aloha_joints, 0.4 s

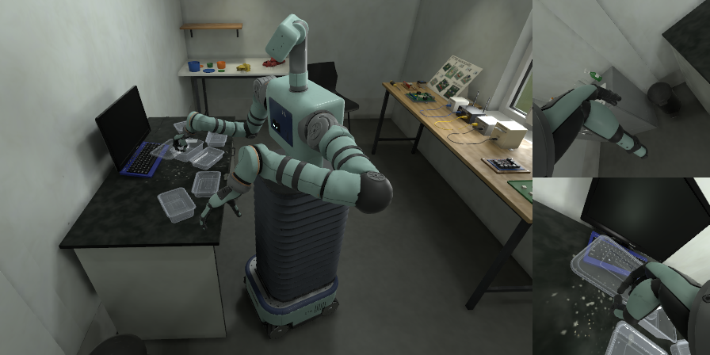R joints 3 31 10 117 41 -107 91, 420 -439 124, 14 8 -99, 60 -80 2, 0, tips 15 29 90, 16 45 92, 5 37 56. L joints 38 91 -26 134 89 -84 83, 420 301 302, 0 -1 -100, -100 0 0, 81, tips 13 10 103, 18 -89 104, 3 -90 105. Torso joints 281. Base. Camera 562 919 881, -33 -75 -57, -91 41 0
[0.661, 1.581, -0.452, 2.333, 1.554, -1.462, 1.454, 1.00, 0.013, 0.010, 0.103, 0.018, -0.089, 0.104, 0.003, -0.090, 0.105, 0.053, 0.542, 0.181, 2.042, 0.709, -1.866, 1.586, 0.00, 0.015, 0.029, 0.090, 0.016, 0.045, 0.092, 0.005, 0.037, 0.056, 0.281, 0.000, 0.000, 0.000]

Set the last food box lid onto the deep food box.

[0.662, 1.580, -0.453, 2.332, 1.554, -1.463, 1.454, 1.00, 0.013, 0.010, 0.103, 0.018, -0.089, 0.104, 0.003, -0.089, 0.105, -0.112, 0.620, 0.406, 2.050, 0.853, -1.798, 1.475, 0.00, 0.015, 0.032, 0.089, 0.017, 0.042, 0.090, 0.005, 0.037, 0.056, 0.280, 0.000, 0.000, 0.000]
